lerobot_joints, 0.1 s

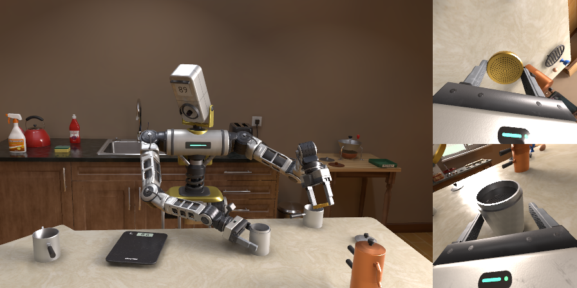R joints 51 -1 -62 60 -118 17 -20, 590 186 40, 53 81 -26, 84 -55 0, 98. L joints 56 50 -24 89 -136 101 125, 554 426 163, 46 19 -87, 78 37 50, 72. Torso joints 441. Base. Camera 1779 -145 661, -97 13 -22, 13 99 4
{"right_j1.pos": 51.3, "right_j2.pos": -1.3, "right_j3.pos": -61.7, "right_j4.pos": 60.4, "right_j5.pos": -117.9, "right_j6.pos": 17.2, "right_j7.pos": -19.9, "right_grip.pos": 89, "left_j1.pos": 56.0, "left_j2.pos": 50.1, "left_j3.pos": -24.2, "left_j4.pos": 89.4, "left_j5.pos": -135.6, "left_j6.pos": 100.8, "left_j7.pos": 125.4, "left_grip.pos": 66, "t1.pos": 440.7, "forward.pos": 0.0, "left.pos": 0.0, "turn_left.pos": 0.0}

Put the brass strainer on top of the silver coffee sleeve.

{"right_j1.pos": 51.7, "right_j2.pos": -1.6, "right_j3.pos": -62.0, "right_j4.pos": 59.6, "right_j5.pos": -116.9, "right_j6.pos": 16.9, "right_j7.pos": -20.6, "right_grip.pos": 89, "left_j1.pos": 56.0, "left_j2.pos": 50.1, "left_j3.pos": -24.2, "left_j4.pos": 89.5, "left_j5.pos": -135.6, "left_j6.pos": 100.8, "left_j7.pos": 125.5, "left_grip.pos": 57, "t1.pos": 440.8, "forward.pos": 0.0, "left.pos": 0.0, "turn_left.pos": 0.0}
